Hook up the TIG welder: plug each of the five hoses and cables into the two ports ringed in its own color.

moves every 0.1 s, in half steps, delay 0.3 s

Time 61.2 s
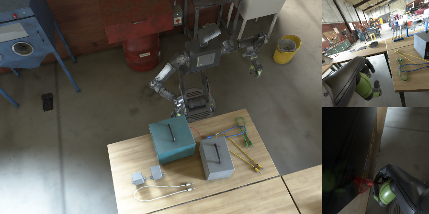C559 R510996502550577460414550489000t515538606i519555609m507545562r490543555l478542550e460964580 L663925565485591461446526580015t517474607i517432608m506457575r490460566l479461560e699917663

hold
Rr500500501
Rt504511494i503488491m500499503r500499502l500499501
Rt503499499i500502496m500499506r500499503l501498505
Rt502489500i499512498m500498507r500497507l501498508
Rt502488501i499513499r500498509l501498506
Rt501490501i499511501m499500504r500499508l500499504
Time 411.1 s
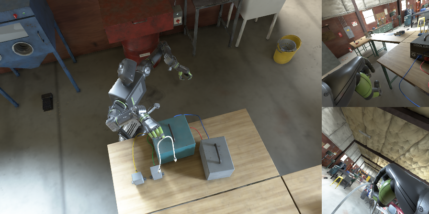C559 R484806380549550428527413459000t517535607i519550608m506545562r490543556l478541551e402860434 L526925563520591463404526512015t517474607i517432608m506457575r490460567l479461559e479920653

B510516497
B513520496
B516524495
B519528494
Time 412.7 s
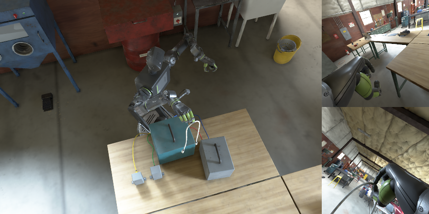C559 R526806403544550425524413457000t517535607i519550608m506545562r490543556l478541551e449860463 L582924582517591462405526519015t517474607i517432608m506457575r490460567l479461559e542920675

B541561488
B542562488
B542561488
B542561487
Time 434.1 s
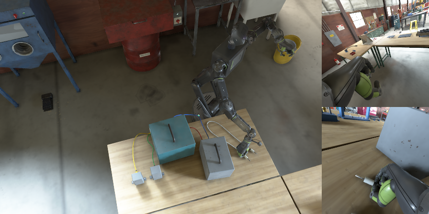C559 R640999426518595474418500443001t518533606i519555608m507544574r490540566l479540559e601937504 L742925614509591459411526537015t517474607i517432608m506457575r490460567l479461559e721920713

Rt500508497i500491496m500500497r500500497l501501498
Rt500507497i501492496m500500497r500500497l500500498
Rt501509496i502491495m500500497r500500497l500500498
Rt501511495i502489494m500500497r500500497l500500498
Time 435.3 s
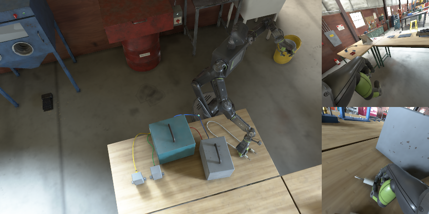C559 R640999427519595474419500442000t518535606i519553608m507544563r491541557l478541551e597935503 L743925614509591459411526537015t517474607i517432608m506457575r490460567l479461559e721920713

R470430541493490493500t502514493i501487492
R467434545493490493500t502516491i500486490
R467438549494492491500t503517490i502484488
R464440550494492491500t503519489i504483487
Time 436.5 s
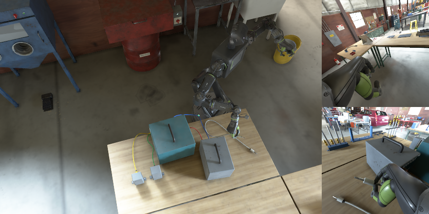C559 R620965452540584464432501427000t516536606i519553608m507545563r490543556l478542551e546918512 L742924614509591459411526537015t517474607i517432608m506457575r490460567l479461559e721920713

R468450543493492493500
R475458536495494495500t503514492i503486491e462506540
R483468525496496497500t503512494i503488493m500500499e474508528
R487478518498496498500t502509496i502491495e481506523
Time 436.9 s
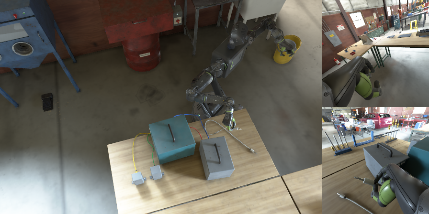C559 R613952463547579462436501423000t516536606i519553608m507545563r490543556l478542551e533916522 L742925614509591459411526537015t517474607i517432608m506457575r490460567l479461559e721920713

Re491504515
hold
Rm500500501
R500498502
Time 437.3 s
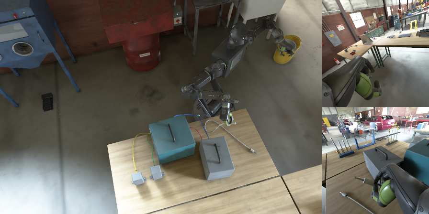C559 R608945469551577461439500421000t516536606i519553608m507545562r490543556l478542551e527917529 L742924614509591459411526537015t517474607i517432608m506457575r490460567l479461559e721919714

R500498502
hold
hold
hold
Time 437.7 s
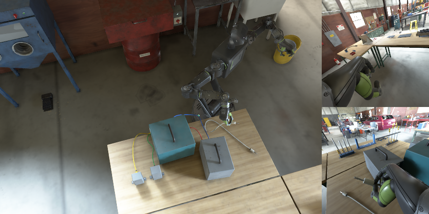C559 R608945469551577461439500420000t516535606i519553609m507545563r490543556l478542551e526918529 L742924614509591459411526537015t517474607i517432608m506457575r490460567l479461559e721919713

hold
R502498500
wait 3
B497500498
B487502493
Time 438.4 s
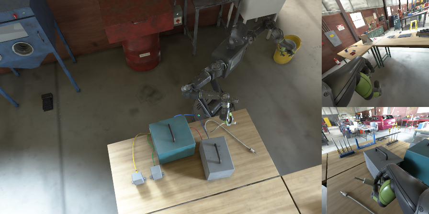C559 R609945469551577461439500420000t516535606i519553609m507545563r490543556l478542551e526917529 L742924614509591459411526537015t517474607i517432608m506457575r490460567l479461559e721919713

B474504485
B462507478
B452509473
B445510470
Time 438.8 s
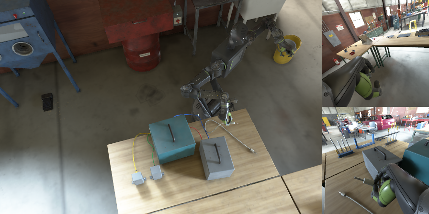C559 R605946471550577461438500421000t516535606i519553609m507545563r490543556l478542551e524917531 L741925614508591459411525538015t517474607i517432608m506457575r490460567l479461559e720919714

B443510468
B446510469
B451509472
B459507476
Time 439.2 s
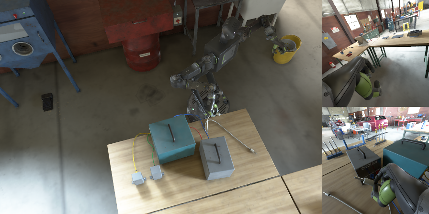C559 R578945492547577456432500427000t516535606i519553609m507545563r490543556l478542551e505918556 L725924623505591458415526546015t517474607i517432608m506457575r490460567l479461559e715920722

B471505482
B484503490
B494498495
B498489493
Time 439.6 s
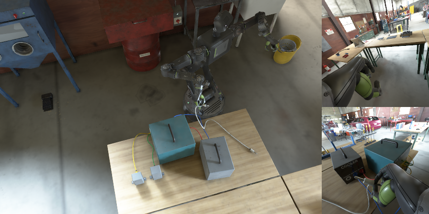C559 R555944512544576452426500433000t516535606i519553609m507545563r490543556l478542551e487917583 L712924631502591458419526552015t517474607i517432608m506457575r490460567l479461559e710919731

B496476485
B491463476
B487453469
B485447464
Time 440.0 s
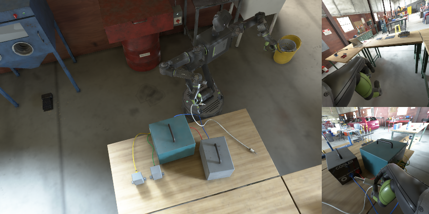C559 R550945513542577452425500434000t516535606i519553609m507545563r490543556l478542551e481917588 L710925629500591458420525554015t517474607i517432608m506457575r490460567l479461559e708919731

B485445463
B486447464
B488453469
B490462474
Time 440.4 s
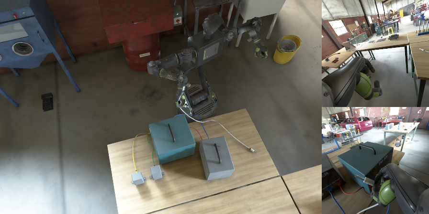C559 R512945511537577448418501442000t516535606i519553609m507545563r490543556l478542551e456918592 L683924610497591458426526562015t517474607i517432608m506457575r490460567l479461559e695918714

B493474482
B497486490
hold
hold
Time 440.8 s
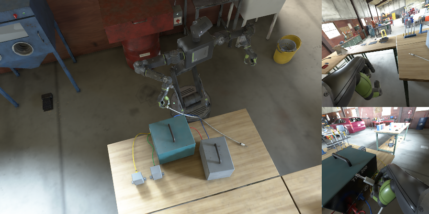C559 R480945511533577445414501450000t516535606i519553609m507545563r490543556l478542551e430917597 L659924594493591459432526568015t517474607i517432608m506457575r490460567l479461559e679920696

hold
hold
hold
hold
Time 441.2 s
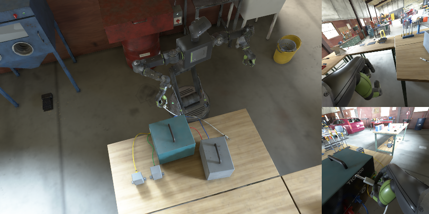C559 R479945512532577444413500450000t516535606i519553609m507545563r490543556l478542551e425917598 L658925593492591459432526569015t517474607i517432608m506457575r490460567l479461559e676920692

hold
hold
hold
hold
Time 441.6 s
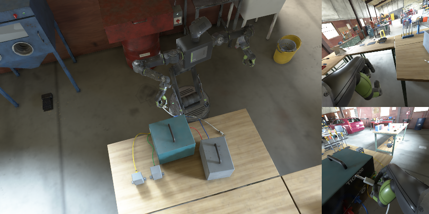C559 R477945511532577444413500450000t516535606i519553609m507545563r490543556l478542551e425917598 L657924593493591459432526569015t517474607i517432608m506457575r490460567l479461559e676919693

hold
hold
hold
hold
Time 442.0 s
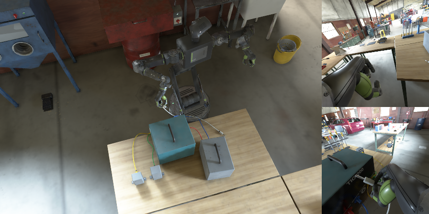C559 R478945511532577444413500450000t516535606i519553609m507545563r490543556l478542551e425917598 L657925593493591459432526569015t517474607i517432608m506457575r490460567l479461559e676919693

hold
R502498500
R506498501 B500499498
R510498500500498500500 B501498496
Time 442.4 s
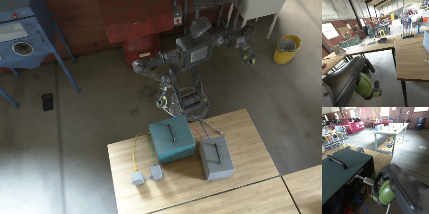C559 R478945511532577444413500450000t516535606i519553609m507545563r490543556l478542551e425917598 L657924593493591459432526569015t517474607i517432608m506457575r490460567l479461559e676919693

R514498501 B501497494
R519500497500496500500 B502496493
R525500498500496500500 B502495492
R529498499500496500500 B502495490
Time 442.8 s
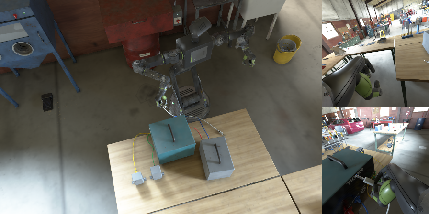C559 R478945511532577444413500450000t516535606i519553609m507545563r490543556l478542551e425917598 L657924592492591459433526569015t517474607i517432608m506457575r490460567l479461559e676919692

R533498498500496500500 B502494488
R535498498500494500500 B503493487
R539498499500494500500 B503492486
R541500497500494500500 B503492484
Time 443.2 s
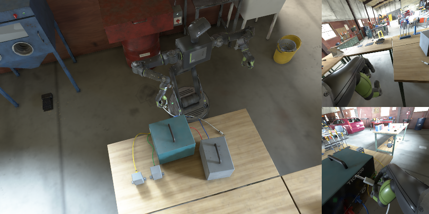C559 R478945511532577444413500450000t516535606i519553609m507545563r490543556l478542551e424917595 L653925587491591459435526571015t517474607i517432608m506457575r490460567l479461559e676919687

R547500499500492500500 B503491483
R551498499500492500500 B504491482
R553496500500492500500 B504490480
R555498498500492500500 B504489479
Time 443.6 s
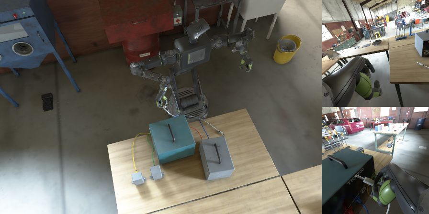C559 R478945511532577444413500450000t516535606i519553609m507545563r490543556l478542551e421916591 L648925580489591459438526574015t517474607i517432608m506457575r490460567l479461559e675919679

R558498496500490500500 B504488479
R558498496500490500500 B505488478
R559498499500492500500 B505488477
R563498500500490500500 B505488477
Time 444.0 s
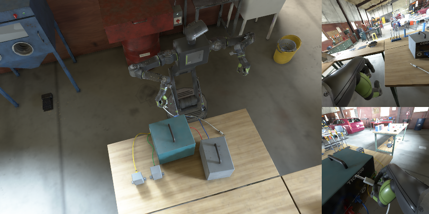C559 R479945511532577444413500450000t516535606i519553609m507545563r490543556l478542551e418916586 L640925570487591460443526578015t517474607i517432608m506457575r490460567l479461559e673919668

R565498498500490498500e534490449 B504488477
R565498500500490500500 B504488476
R565496500500490500500 B505487475
R567498500500490500500 B505487475
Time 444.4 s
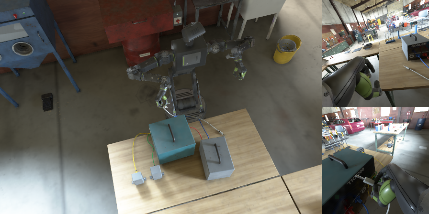C559 R478945511532577445413500450000t516535606i519553609m507545563r490543556l478542551e415916580 L630925560484591461448526581015t517474607i517432608m506457575r490460567l479461559e669919655

R565500498500490500500 B505487475
R565500498500490500500 B505487476
R563498500500490498500e537492456 B505487476
R563496500500490500500 B505488477
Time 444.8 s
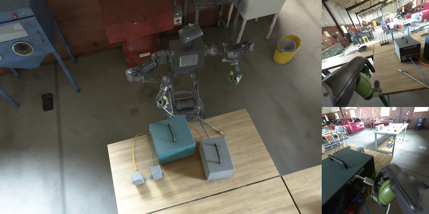C559 R479945511532577445413500450000t516535606i519553609m507545563r490543556l478542551e413914574 L618925550481591462454526585015t517474607i517432608m506457575r490460567l479461559e665919642

R561496501500490500500 B504488477
R561498501500490500500 B504488477
R559498501500490500500 B504488478
R555498498500492500500e538496462 B505489479
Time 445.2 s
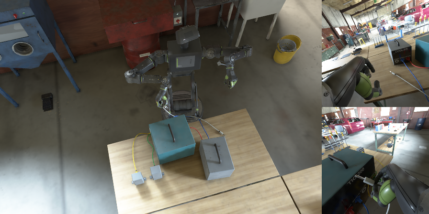C559 R479945511532577445413500450000t516535606i519553609m507545563r490543556l478542551e412913568 L607925541479591464461526588015t517474607i517432608m506457575r490460567l479461559e660919630

R553498498500492500500e539494465 B504490480
R551498499498492500500e538496469 B504490480
R549498501498492500500e534498472 B504490482
R544498502500494500500e536498472 B504491483
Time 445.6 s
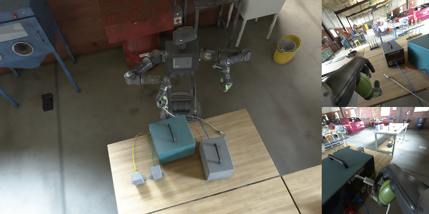C559 R478945511532577445413500450000t516535606i519553609m507545563r490543556l478542551e411913565 L595924534476591465467526591015t517474607i517432608m506457575r490460567l479461559e654919618

R538498501500494498500e531498475 B503492485
R536498501500494498500 B502493486
R535496500500494500500 B502493487
R530498502 B502494488
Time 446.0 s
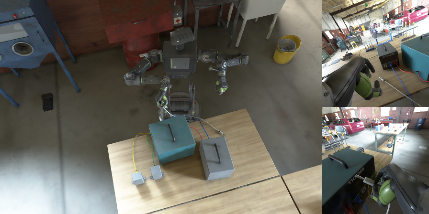C559 R478945511532577445413500450000t516535606i519553609m507545563r490543556l478542551e411912562 L586925528475591467472526592015t517474607i517432608m506457575r490460567l479461559e649919609

R524498500500496500500 B502495490
R518498499500496500500 B502496492
R516498501 B502496494
R512498502498498500500 B501497495
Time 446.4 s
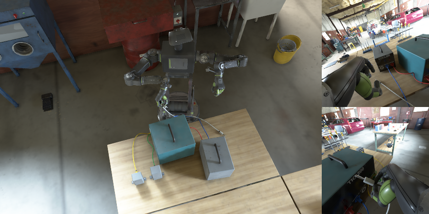C559 R478945511532577445413500451000t516535606i519553609m507545563r490543556l478542551e411912561 L579925525473591468475526593015t517474607i517432608m506457575r490460567l479461559e645919603

R506496503 B501498497
R501496504500498500500
hold
R500498502
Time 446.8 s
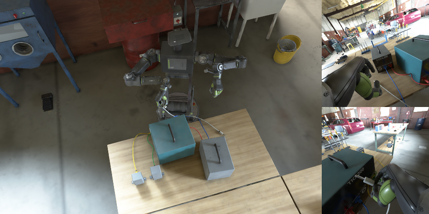C559 R478945511532577444413500450000t516535606i519553609m507545563r490543556l478542551e411913561 L575925523473591468477526594015t517474607i517432608m506457575r490460567l479461559e642919600

hold
hold
hold
hold
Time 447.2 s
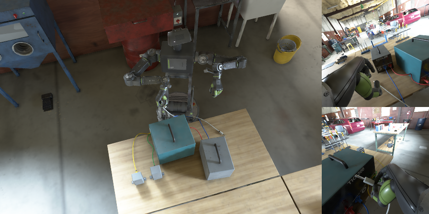C559 R479945511532577445413500450000t516535606i519553609m507545563r490543556l478542551e410913561 L575925523473591468477526594015t517474607i517432608m506457575r490460567l479461559e642919599

L500500502502498502500
L503502496503496505500
L506508491506492509500e499508494
L509512485510488514500e496516487
L512520480513484519500e495522485
L513526474514480521500e495526483
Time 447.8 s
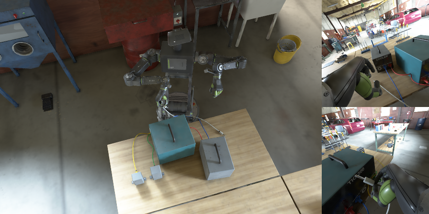C559 R478945511532577445413500450000t516535606i519553609m507545563r490543556l478542551e411913561 L576925522471591469475524594015t517474607i517432608m506457575r490460567l479461559e642919599

L512534470518478524500e490526476
L510540467522476524500e489526472
L509546465526472525500e486526465
L505554462528470526500e483528460
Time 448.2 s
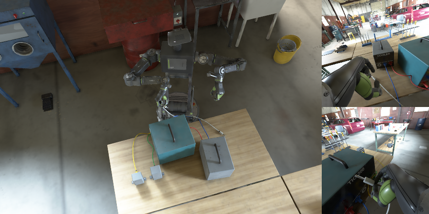C559 R479945511532577445413500450000t516535606i519553609m507545563r490543556l478542551e411913561 L578930518463589473462512592015t517474607i517432608m506457575r490460567l479461559e641924596

L499560461528468524500e478530455
L495568460531468520500e475526451
L491570462532468514500e475514449
L489572463533466510500e470512444
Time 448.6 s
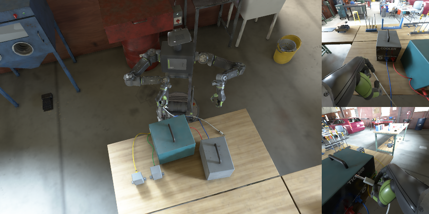C559 R479945511532577445413500450000t516535606i519553609m507545563r490543556l478542551e411913561 L580940509450584480444486582015t517474607i517432608m506457575r490460567l479461559e639929589

L486570467531464506500e466510443
L485570469531464500500e462504440
L487564471528464493500e462498442
L493558474525464488500e460488442
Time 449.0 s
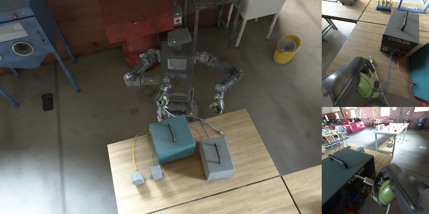C559 R479945511532577445413500450000t516535606i519553609m507545563r490543556l478542551e411913561 L579955501443581487430460559015t517474607i517432608m506457575r490460567l479461559e633933578

L498550477519466483500e459484446
L506540479516466479500e459476448
L512528478513466474500e457474449
L519516477507466471500e454472451
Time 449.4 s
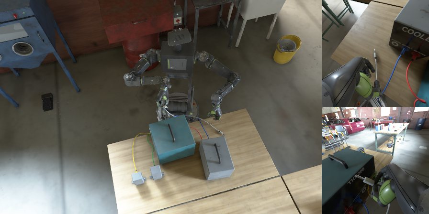C559 R478945511532577445413500450000t516535606i519553609m507545563r490543556l478542551e411913561 L577970494449585490416453528015t517474607i517432608m506457575r490460567l479461559e625933566

L524506478504468470500e459472460
L530496481500470469500e463470467
L532488482495472471500e467468471
L532482484493476474500e472466476
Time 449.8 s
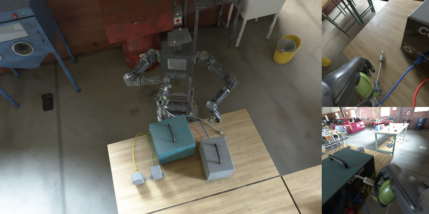C559 R479945511532577445413500450000t516535606i519553609m507545563r490543556l478542551e411913561 L581978488467594488405467501015t517474607i517432608m506457575r490460567l479461559e617927556

L529478485494478477500e473472481
L525478488494482479500e473480481
L520478490493486482500e480484486
L515482495494490489500e482486488
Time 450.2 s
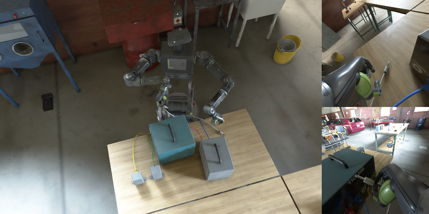C559 R478945511532577445413500450000t516535606i519553609m507545563r490543556l478542551e411913561 L589976483491598482403487481015t517474607i517432608m506457575r490460567l479461559e610920550

L509488498497494493500
L502492500499498496500
hold
hold
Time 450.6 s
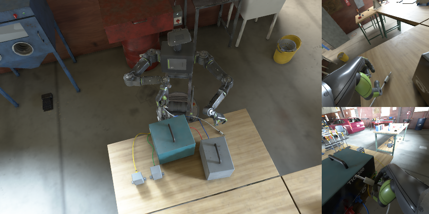C559 R478945511532577445413500450000t516535606i519553609m507545563r490543556l478542551e411912561 L594973481506597478405499470015t517474607i517432608m506457575r490460567l479461559e606916547

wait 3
L497498504
hold
hold
L497510504500494500500
L497526504500488500500
L497546504500482500500
